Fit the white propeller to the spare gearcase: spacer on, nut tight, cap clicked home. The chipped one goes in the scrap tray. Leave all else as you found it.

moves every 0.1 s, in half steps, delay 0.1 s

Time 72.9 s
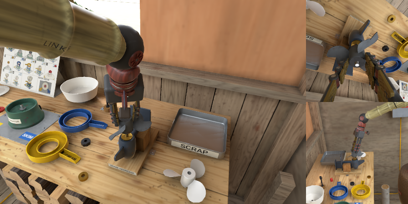C534 R481588368493591541401500483043e434494254

R502424499500502500500
R513436506500506500500
R527450513500512500500
R553472528498516501500
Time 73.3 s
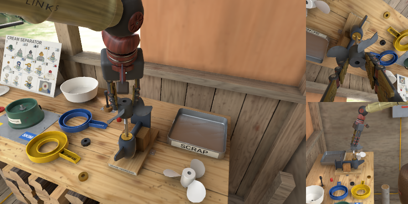C534 R482575368494591541401500485043e433493252

R572490539497520499500
R586506545497522499500
R588516545499524498500
R587522544501524497500
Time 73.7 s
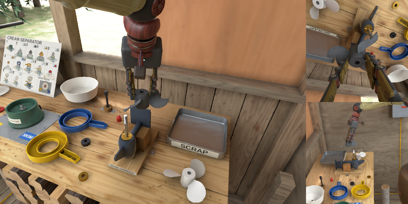C534 R499574378499592538400499501043e443495266

R585526543501526497500
R584532542502526499500
R582536543502524499500
R582542543502524496500
